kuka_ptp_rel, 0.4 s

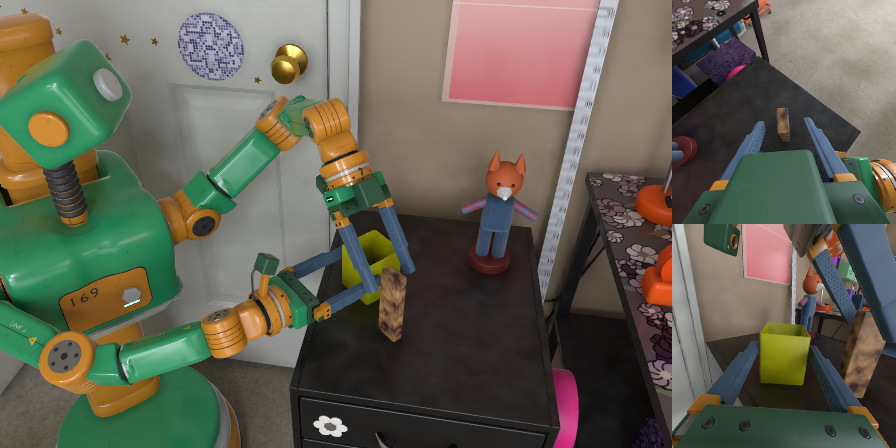R joints 79 -23 -70 50 -49 26 -62, 344 332 55, -4 100 -1, 100 4 -2, 73. L joints -7 128 32 84 117 -74 17, 433 323 111, 63 2 -77, 4 -100 0, 56. Torso joints 378. Camera 887 -80 648, -66 46 -60, 57 82 0

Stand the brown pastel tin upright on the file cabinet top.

R: PTP_REL {A1 0.25, A2 7.68, A3 -2.84, A4 10.67, A5 -0.58, A6 -2.96, A7 4.83}
R: GRIP(80.0)
L: PTP_REL {A1 6.08, A2 3.19, A3 2.46, A4 -5.79, A5 4.02, A6 -10.72, A7 -2.72}
L: GRIP(80.0)
